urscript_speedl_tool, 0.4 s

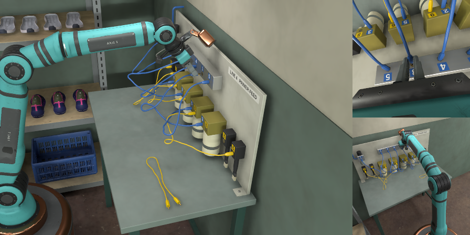R 87 666 1405, 54 82 17, -30 -1 95, 11. Camera 983, 1 53 85, 100 -2 0

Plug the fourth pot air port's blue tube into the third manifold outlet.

speedl(in_tool([-0.032, -0.001, 0.025, 0.01, -0.03, -0.01]), a=5)
rq_move(254)
